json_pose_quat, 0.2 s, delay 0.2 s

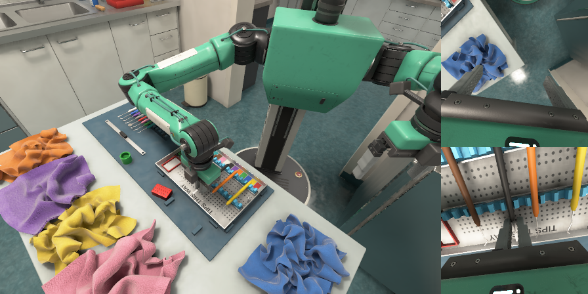R 537 -276 29, 0 0 -100, 51 86 0, 11. L 540 128 251, 0 0 -100, -25 97 1, 110. Base. Camera 883 -165 598, -67 -12 -73, -22 97 5
{"right": {"position": [0.537, -0.276, 0.029], "rotation": [0.000, 0.265, 0.964, 0.002], "gripper": 0.011}, "left": {"position": [0.540, 0.128, 0.251], "rotation": [0.002, 0.126, -0.992, -0.003], "gripper": 0.110}, "base": [0.000, 0.000, 0.000]}

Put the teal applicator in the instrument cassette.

{"right": {"position": [0.536, -0.277, 0.044], "rotation": [0.001, 0.265, 0.964, 0.002], "gripper": 0.009}}
